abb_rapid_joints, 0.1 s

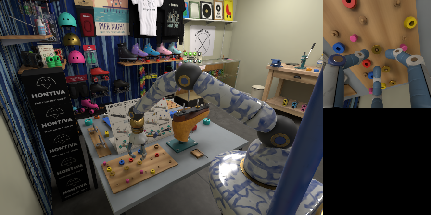R joints -37 57 -9 79 11 45 -104, 531 287 827, -1 0 -100, -61 79 1, 36, tips 0 -26 146, 23 13 147, -22 13 147. Torso joints 571. Base. Camera -149 567 1424, 78 -48 -40, -52 -85 0
MoveAbsJ [-36.6,57.1,-8.7,79.1,10.8,45.0,-103.6], vmax, fine, tool0;
g_MoveTo 35.9;
Set_thumb [0.0,-25.9,146.4];
Set_index [22.6,13.3,146.8];
Set_middle [-22.2,13.2,146.6];
Set_torso [570.8];
Set_base [0.0,0.0,0.0];

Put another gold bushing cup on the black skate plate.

MoveAbsJ [-36.2,58.9,-8.3,78.6,10.8,43.6,-103.6], vmax, fine, tool0;
Set_thumb [0.0,-26.8,146.6];
Set_index [22.4,13.2,146.4];
Set_middle [-22.5,13.6,146.2];
